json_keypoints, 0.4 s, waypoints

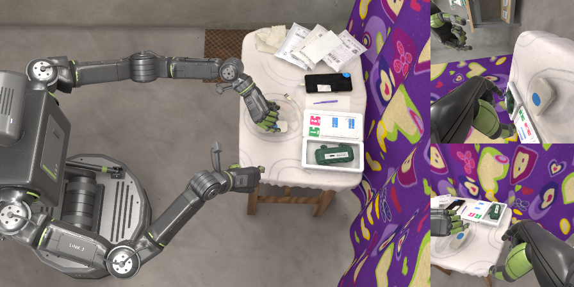R 670 -10 153, 5 54 -84, 100 -8 0, 39, tips 15 10 125, 15 83 126, 6 44 74, -10 40 66, -21 39 59. L 763 183 91, 80 0 -60, -1 100 -1, 43, tips 15 -7 124, 15 -87 126, 6 -44 74, -10 -40 66, -21 -39 59. Camera 640 -531 1610, -5 38 -92, 100 4 -3
{"right": {"points": [664.1, -75.0, 253.9, 640.9, -7.2, 153.3, 699.2, -12.1, 153.5], "thumb": [14.9, 9.9, 124.7], "index": [14.8, 83.3, 125.5], "middle": [6.0, 43.6, 74.1], "ring": [-9.9, 40.4, 65.8], "little": [-20.9, 39.4, 59.4]}, "left": {"points": [667.3, 182.9, 162.9, 762.9, 214.7, 90.5, 763.7, 151.9, 91.2], "thumb": [15.2, -7.2, 124.5], "index": [14.7, -86.6, 125.6], "middle": [6.1, -43.6, 74.3], "ring": [-10.1, -40.3, 65.7], "little": [-20.9, -38.9, 59.3]}}

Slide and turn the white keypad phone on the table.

{"right": {"points": [663.9, -75.6, 201.9, 640.9, -7.6, 101.4, 699.0, -12.6, 101.6], "thumb": [15.6, 10.1, 124.1], "index": [15.3, 82.9, 125.0], "middle": [6.0, 43.7, 74.5], "ring": [-10.0, 40.4, 65.8], "little": [-20.6, 39.4, 59.5]}, "left": {"points": [666.9, 184.2, 104.1, 762.6, 216.2, 31.9, 763.4, 153.1, 32.6], "thumb": [15.1, -6.9, 124.4], "index": [15.5, -86.5, 125.2], "middle": [6.1, -43.6, 74.4], "ring": [-10.2, -40.4, 65.9], "little": [-20.6, -38.8, 58.6]}}
